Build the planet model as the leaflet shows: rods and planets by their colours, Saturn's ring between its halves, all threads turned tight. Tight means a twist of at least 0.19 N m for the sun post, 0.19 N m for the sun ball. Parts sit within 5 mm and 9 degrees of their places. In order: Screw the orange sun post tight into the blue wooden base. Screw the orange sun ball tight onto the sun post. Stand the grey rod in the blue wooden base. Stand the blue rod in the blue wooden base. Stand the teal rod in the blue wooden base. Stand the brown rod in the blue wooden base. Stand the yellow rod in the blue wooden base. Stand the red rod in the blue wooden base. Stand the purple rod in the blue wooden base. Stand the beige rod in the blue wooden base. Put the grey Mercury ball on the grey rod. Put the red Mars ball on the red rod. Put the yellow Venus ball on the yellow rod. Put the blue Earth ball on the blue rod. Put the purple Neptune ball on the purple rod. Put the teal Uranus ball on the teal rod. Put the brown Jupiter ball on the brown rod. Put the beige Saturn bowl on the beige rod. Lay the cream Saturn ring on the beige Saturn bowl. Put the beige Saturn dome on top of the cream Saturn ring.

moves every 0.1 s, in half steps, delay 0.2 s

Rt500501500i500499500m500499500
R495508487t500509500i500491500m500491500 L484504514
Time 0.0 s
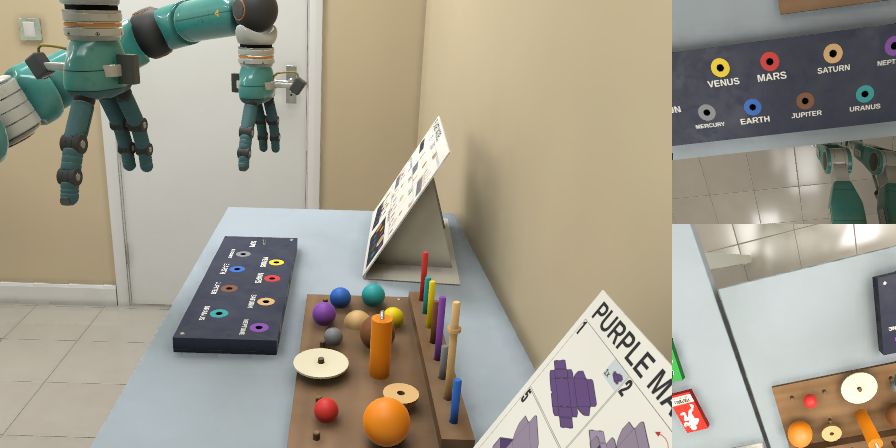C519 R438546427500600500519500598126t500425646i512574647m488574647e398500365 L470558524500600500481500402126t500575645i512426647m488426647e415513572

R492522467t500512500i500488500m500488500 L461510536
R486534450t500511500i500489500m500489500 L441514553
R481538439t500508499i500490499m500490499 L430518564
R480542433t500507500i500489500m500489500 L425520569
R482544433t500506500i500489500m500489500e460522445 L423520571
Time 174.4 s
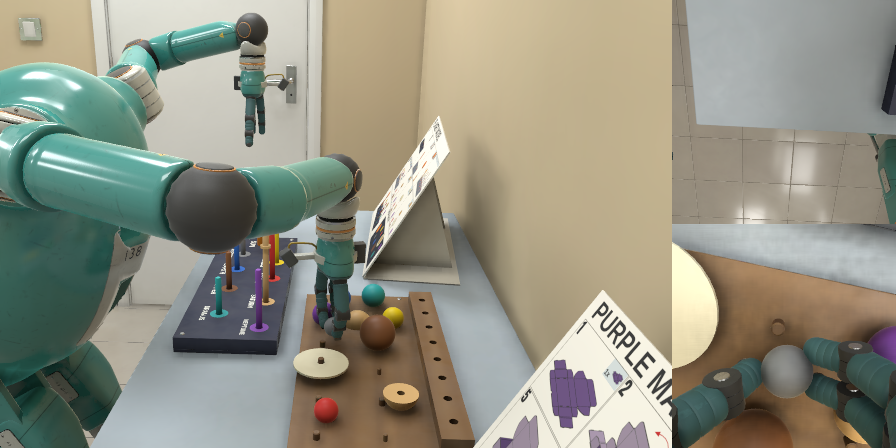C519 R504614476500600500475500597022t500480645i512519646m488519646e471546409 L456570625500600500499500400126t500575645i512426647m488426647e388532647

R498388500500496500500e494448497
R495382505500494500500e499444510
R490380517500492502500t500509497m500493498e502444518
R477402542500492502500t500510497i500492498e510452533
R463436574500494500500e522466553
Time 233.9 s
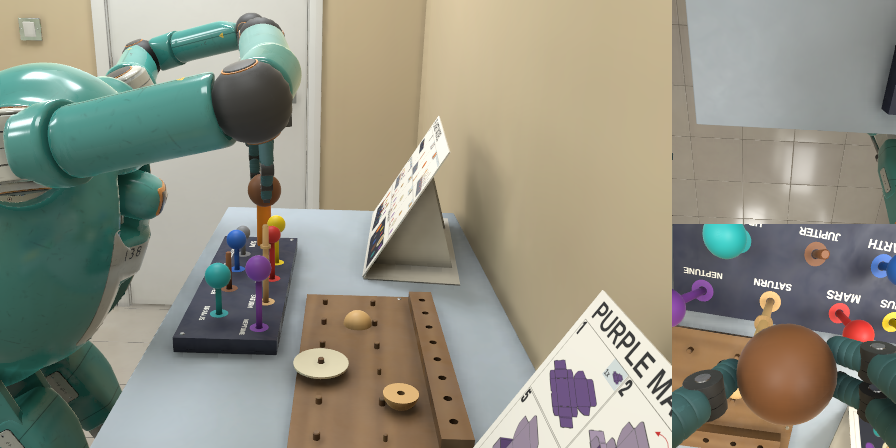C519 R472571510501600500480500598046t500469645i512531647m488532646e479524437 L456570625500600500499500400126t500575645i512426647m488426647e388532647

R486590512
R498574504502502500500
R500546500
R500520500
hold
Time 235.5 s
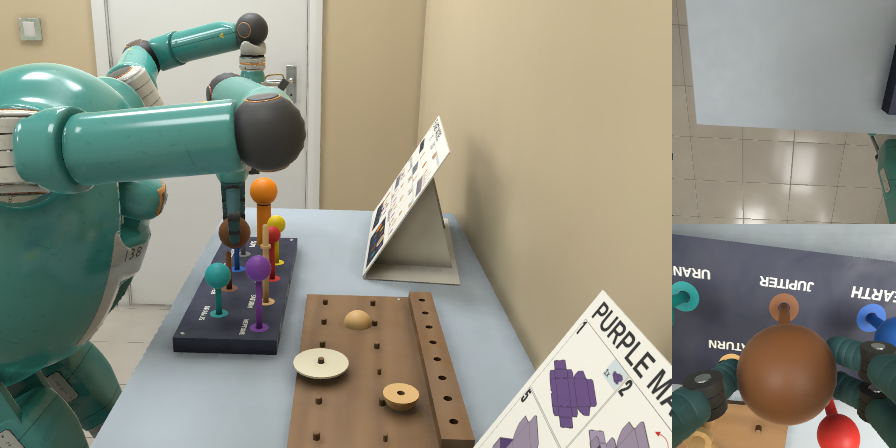C519 R459593516500600500484500599046t500469645i512531647m488532646e482535445 L456570625500600500499500400126t500575645i512426647m488426647e388532647

R492504499
R492506497
R494508497
R498510500
R500510502
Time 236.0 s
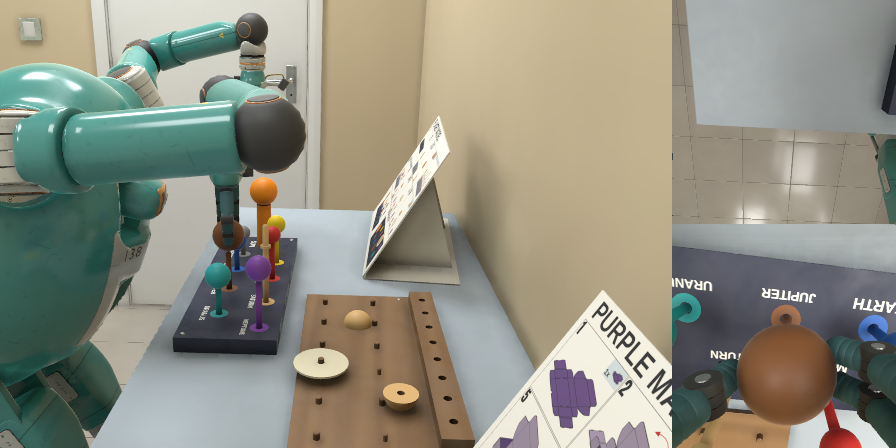C519 R457594515500600500484500599046t500469645i512531647m488532646e482536445 L456570625500600500499500400126t500575645i512426647m488426647e388532647

R500510500
R500510500
R500510500
R500510500
R500512498
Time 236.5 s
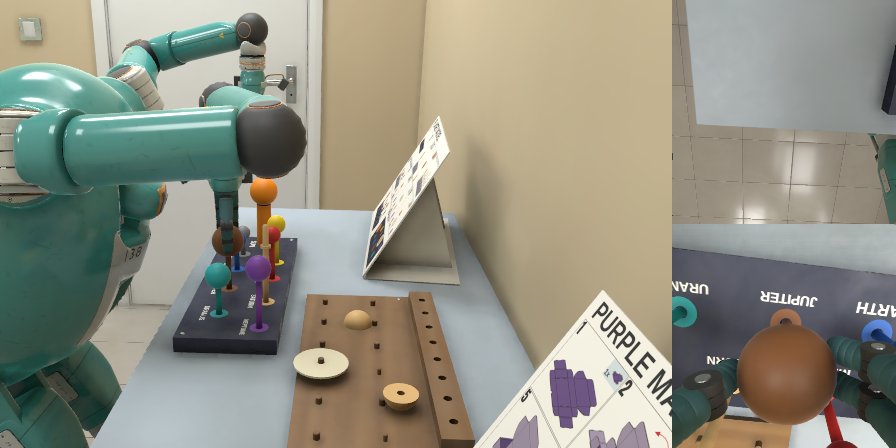C519 R456597516500600500484500599046t500469645i512531647m488532646e482537445 L456570625500600500499500400126t500575645i512426647m488426647e388532647

R500510498
R500506500
hold
R500500500
hold
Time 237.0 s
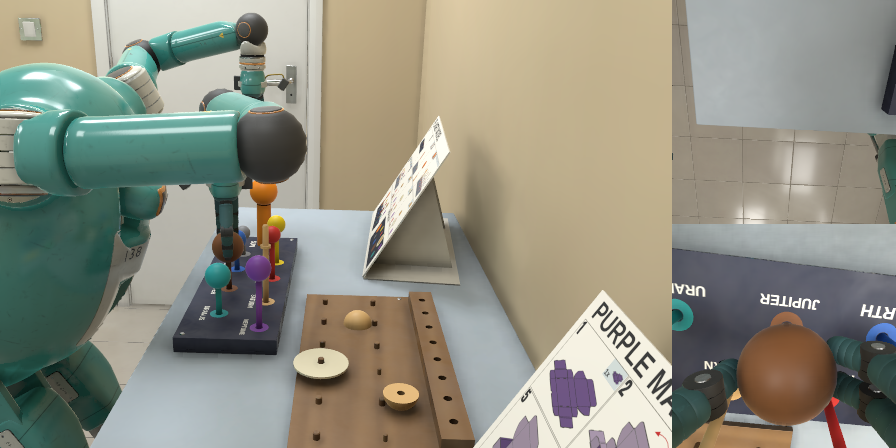C519 R456599515500600500484500599046t500469645i512531647m488532646e483539445 L456570625500600500499500400126t500575645i512426647m488426647e388532647

Rt500510498i500492499m500491499
Rt500503500i500497500m500497500
Rt500499500i500501500m500501500
Rt500498500i500502500m500502500
Rt500497500i500504500m500504500
Rt500496500i500504500m500504500
Rt500494500i500506500m500506500
Ri500504500m500503500
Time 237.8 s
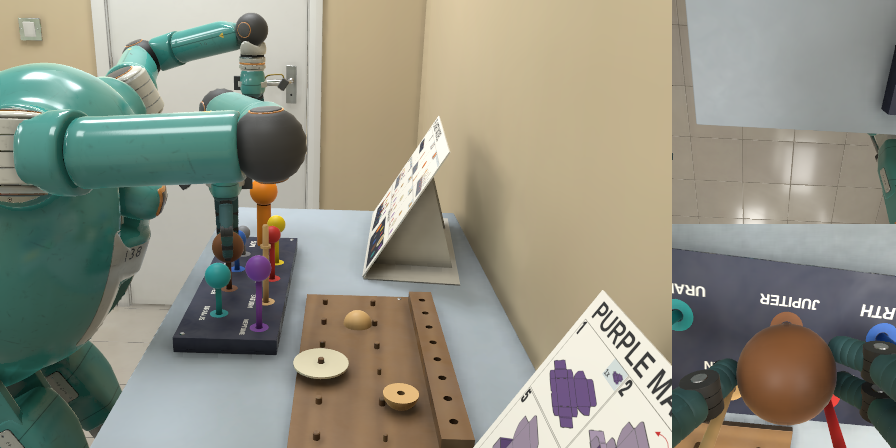C519 R456599515500600500484500599051t500466646i512534647m488535647e483539445 L456570625500600500499500400126t500575645i512426647m488426647e388532647

hold
hold
R500496500
R500484500
R500468500e496470502
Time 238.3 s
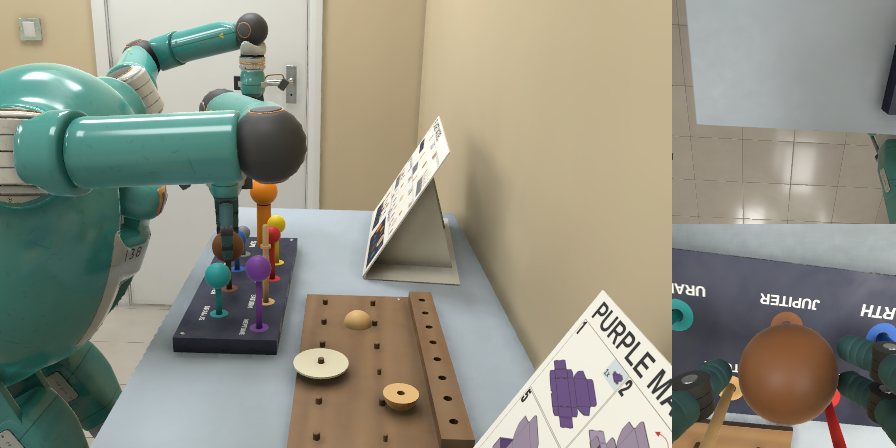C519 R456599515500600500484500599061t500461646i512538647m488539647e483539445 L456570625500600500499500400126t500575645i512426647m488426647e388532647

R500446500e494458499
R500428498
R505418493
R517416480500498500500
R540434452
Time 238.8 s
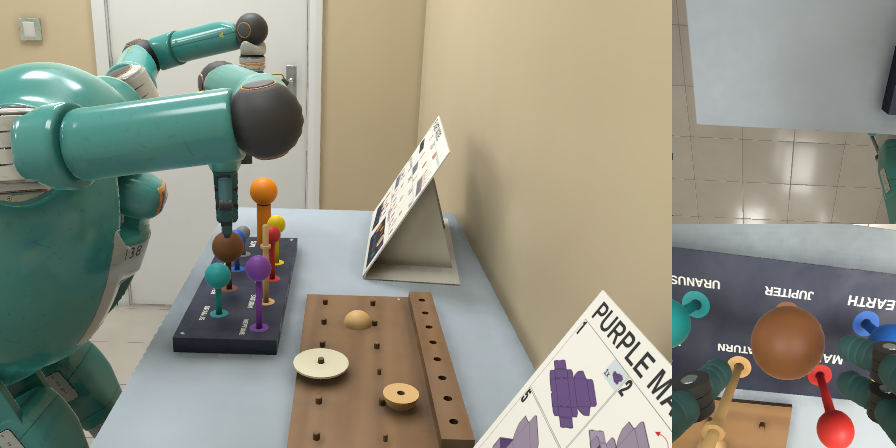C519 R457586515500600500484500599061t500461646i512538647m488539647e482531444 L456570625500600500499500400126t500575645i512426647m488426647e388532647

R564462423500496500500
R578498409498494502500
R580526405498494502500
R580540407498496500500
R580542407500494498500
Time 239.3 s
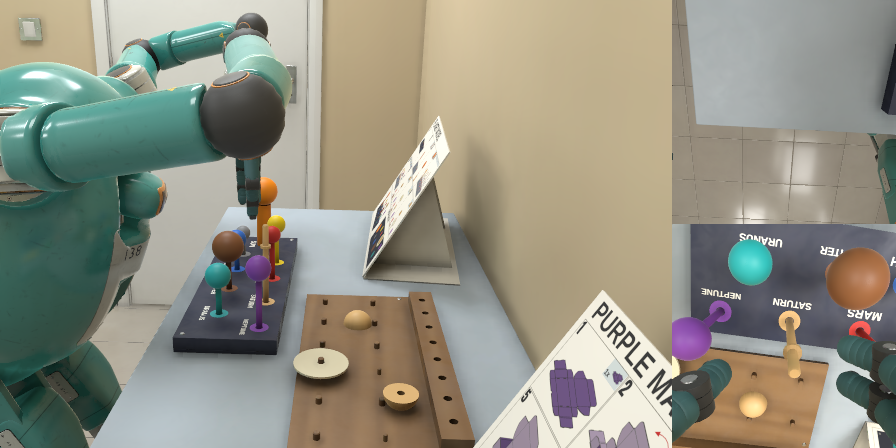C519 R473577496500600500480500598061t500461646i512538647m488539647e476530422 L456570625500600500499500400126t500575645i512426647m488426647e388532647

R580542409500494500500e463526425
R580542409498494500500e463520437
R580542409498494498500e464520445
R578542407500494498500e467518456
R578544407500494500500
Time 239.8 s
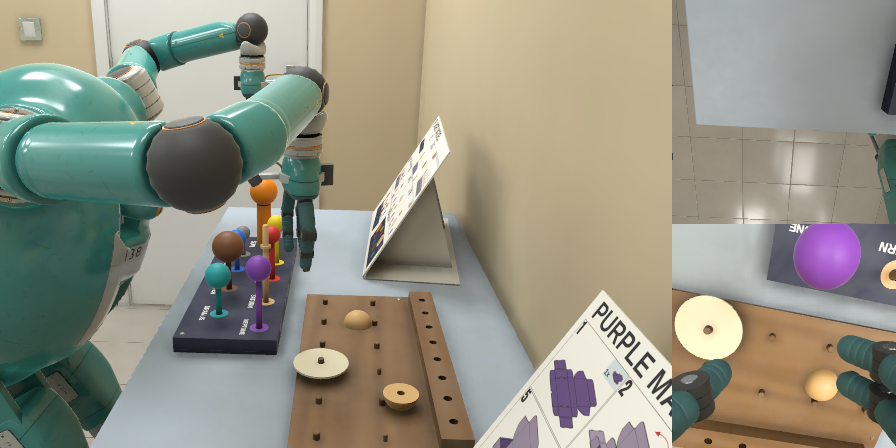C519 R495588471500600500475500597061t500461646i512538647m488539647e466537402 L456570625500600500499500400126t500575645i512426647m488426647e388532647

R580540409500494500500
R580544409498494500500
R577546411498494498500
R573550416500494498500
R563556425
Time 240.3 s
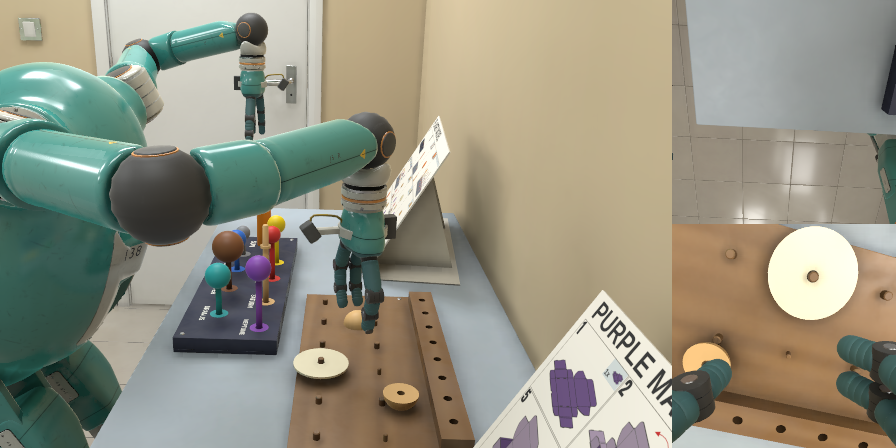C519 R516600447499600500470500595061t500461646i512538647m488539647e461543396 L456570625500600500499500400126t500575645i512426647m488426647e388532647

R545556447
R526550471498498500500
R511528489
R504510498
R502500502500500498500
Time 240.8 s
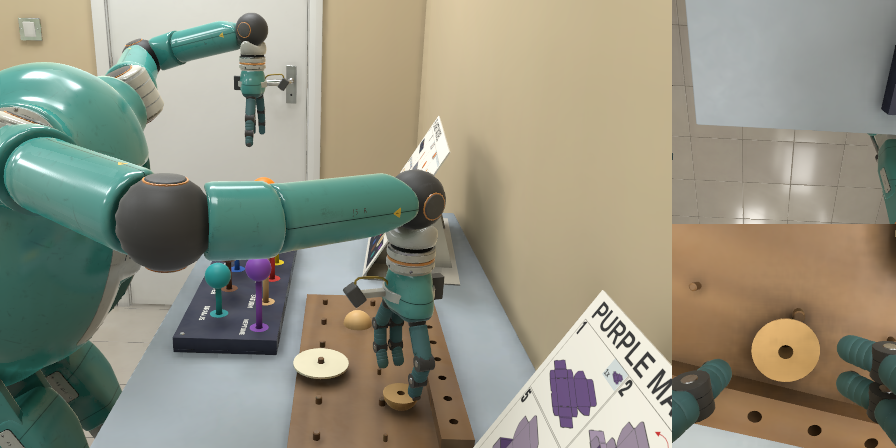C519 R527613434499600500468500595061t500461646i512538647m488539647e462549397 L456570625500600500499500400126t500575645i512426647m488426647e388532647

R500500502
R500504502t500503500i500497500m500496500
R498524502t500504500m500497500
R496544503500498498500t500503500m500497500e502512500
R498536502t500505499i500496499m500497499
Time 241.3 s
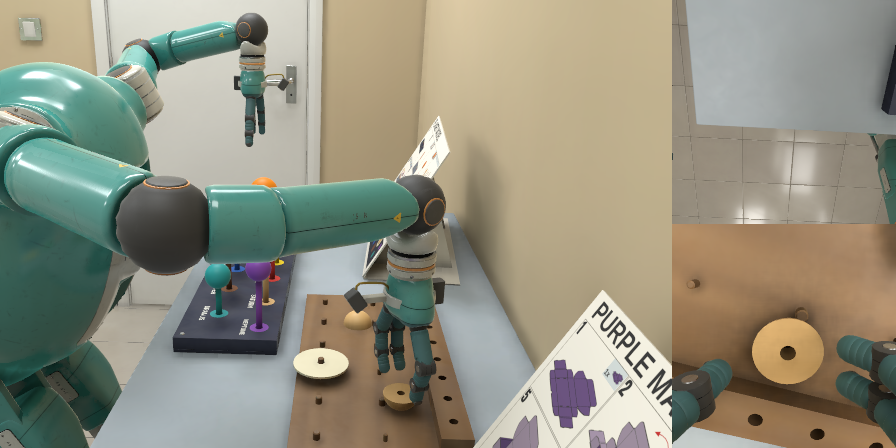C519 R527614434500600500468500595059t500462646i512538647m488537647e462549397 L456570625500600500499500400126t500575645i512426647m488426647e388532647

R500512500t500501500i500499500m500499500
hold
Rt500498500
Rt500504500i500496500m500496500
Rt500507500i500493500m500493500
Rt500504500i500497500m500497500
Rt500502500i500497500m500497500
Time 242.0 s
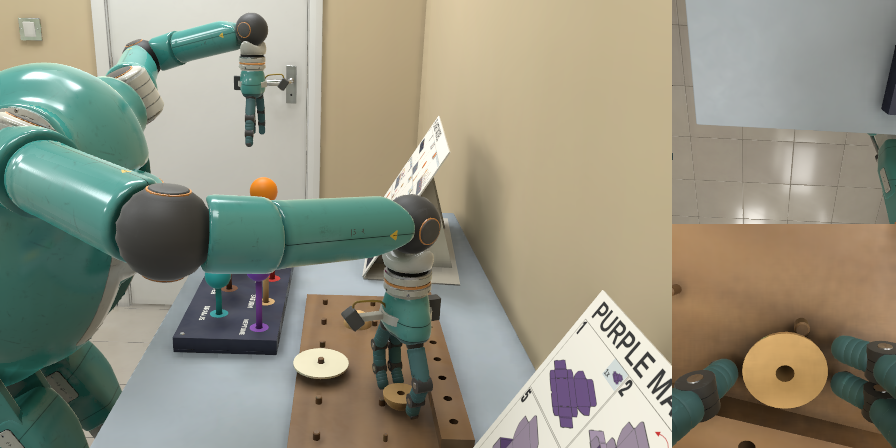C519 R527620435501600500467500594051t500466645i512534647m488534647e462551397 L456570625500600500499500400126t500575645i512426647m488426647e388532647

Rt500505500i500495500m500495500
hold
Rt500502500i500495500m500495500
Rt500504499i500497499m500497499
Rt500509497i500494498m500494498
Rt500515495i500490497m500491497
R500498500t500514496
R500490500i500489498m500490498
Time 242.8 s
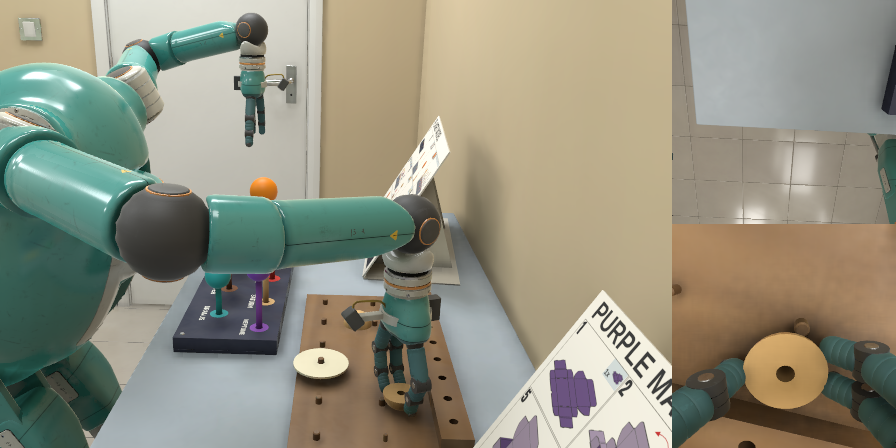C519 R527620435501600500467500594040t500471646i512528647m488528647e462551397 L456570625500600500499500400126t500575645i512426647m488426647e388532647

R500480500
R500466502
R495456505
R485448522500502500500
R470446545
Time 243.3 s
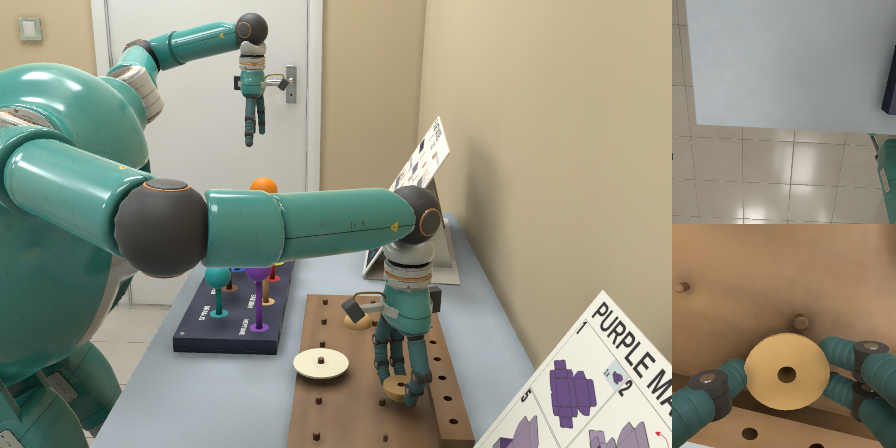C519 R527616435501600500467500594039t500472645i512528647m488528646e462549396 L456570625500600500499500400126t500575645i512426647m488426647e388532647

R453446569500504502500
R443448586500506502500
R438452593500508500500e512476516
R436454593500508500500
R436452593500508502500
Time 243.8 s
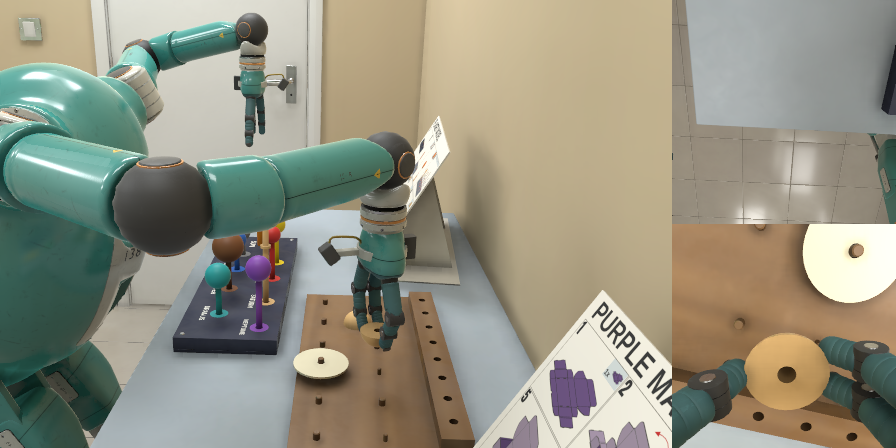C519 R517601448501600500470500595038t500472645i512528647m488528646e462544397 L456570625500600500499500400126t500575645i512426647m488426647e388532647

R438454593500508502500
R438454593502508500500
R436454593502508500500
R436454593500508502500e533472558
R438454593500508502500e534466571
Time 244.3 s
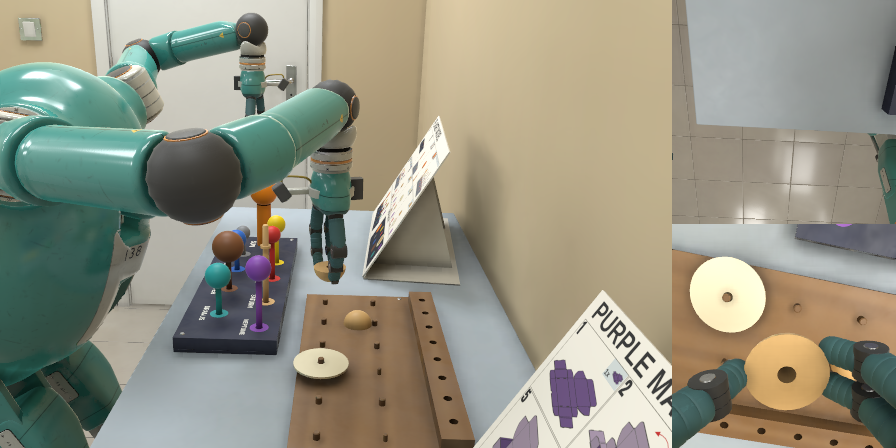C519 R500589473501600500477500597038t500472645i512528647m488528646e469539406 L456570625500600500499500400126t500575645i512426647m488426647e388532647

R441458592502506502500e530468572
R443466586502506500500
R454482567
R468498547
R485504524
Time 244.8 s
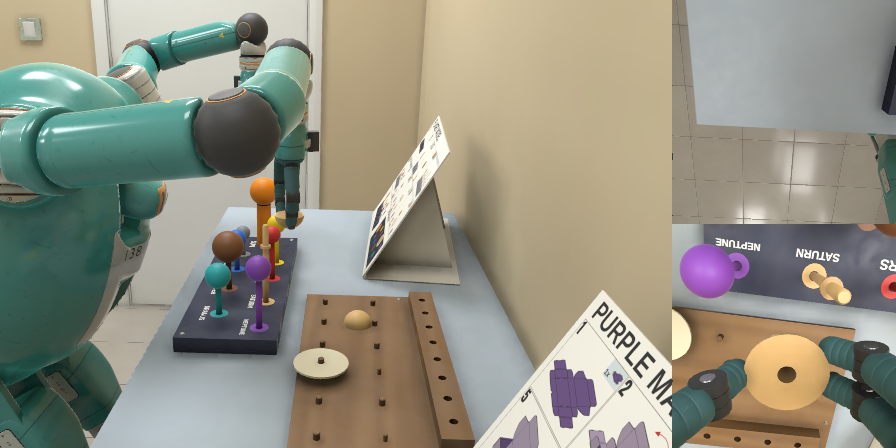C519 R482577500501600500484500599038t500472645i512528647m488528646e478530427 L456570625500600500499500400126t500575645i512426647m488426647e388532647

hold
hold
hold
R498500500
R494502499
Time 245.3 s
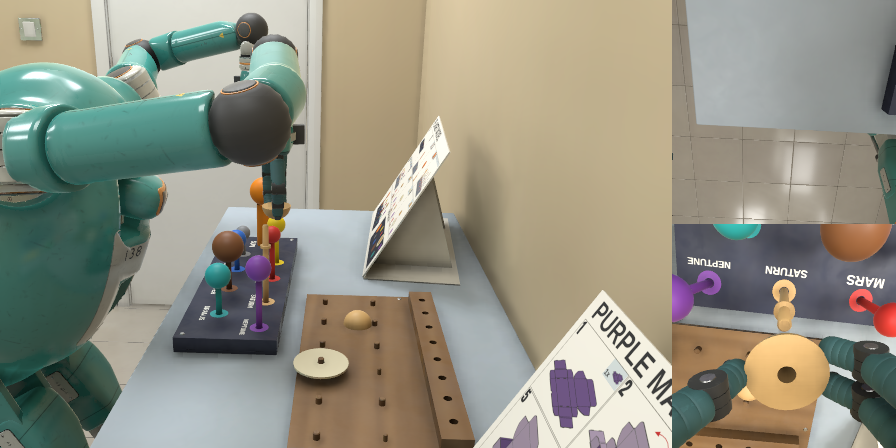C519 R479577504500600500484500599038t500472645i512528647m488528646e479530430 L456570625500600500499500400126t500575645i512426647m488426647e388532647

R490502497
R488504497
R488504497
R490504499
R490502499
